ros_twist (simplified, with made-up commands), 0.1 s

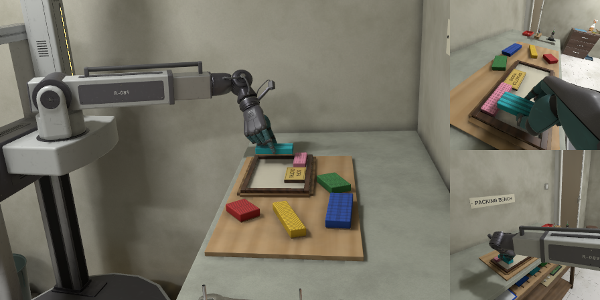R 684 178 75, 45 15 -88, 11 -99 -12, 7, tips 15 34 122, 15 81 123, 7 32 71, -8 29 65, -17 31 56. Base. Camera 1023 -1272 575, -31 89 -32, 95 30 -8

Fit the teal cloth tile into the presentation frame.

twist: {linear: {x: 0.006, y: 0.038, z: -0.012}, angular: {x: 0.00, y: 0.00, z: 0.00}}
gripper: {position: 0.000}
thumb: {thumb_x: 0.000, thumb_y: 0.000, thumb_z: 0.000}
index: {index_x: 0.000, index_y: 0.000, index_z: 0.000}
middle: {middle_x: 0.000, middle_y: 0.000, middle_z: 0.000}
ring: {ring_x: 0.000, ring_y: 0.000, ring_z: 0.000}
little: {little_x: 0.000, little_y: 0.000, little_z: 0.000}
cmd_vel: {linear: {x: 0.000, y: 0.000}, angular: {z: 0.00}}
